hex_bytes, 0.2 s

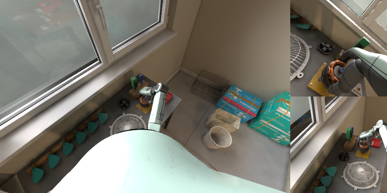R 2 833 529, 0 100 0, -76 0 65, 86, tips 20 4 149, 31 108 150, 8 108 150, -13 48 73. Base. Head -8 56. Camera 935, 0 83 56, 100 0 0

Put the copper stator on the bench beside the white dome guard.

7FE7FC7D08008008006258017FD7FA8008008008008008008008077F3800800800800800
